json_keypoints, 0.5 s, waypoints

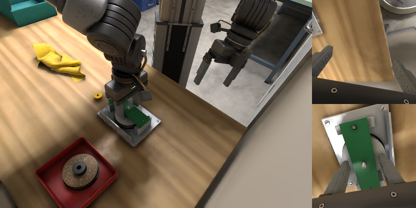R 386 -200 59, 0 0 -100, 73 -68 0, 53. L 319 59 117, 18 -24 -95, -26 92 -28, 110. Camera 746 -163 514, -64 8 -77, 3 100 8
{"right": {"points": [385.7, -200.0, 178.8, 358.8, -175.2, 58.8, 412.5, -225.1, 58.9]}, "left": {"points": [296.4, 87.3, 231.8, 301.9, 118.7, 99.1, 335.2, -1.5, 135.7]}}

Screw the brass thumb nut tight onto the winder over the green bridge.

{"right": {"points": [364.7, -229.6, 218.8, 337.5, -210.7, 98.8, 392.1, -248.5, 98.9]}, "left": {"points": [296.0, 86.7, 232.1, 301.4, 118.0, 99.4, 334.5, -2.2, 136.0]}}
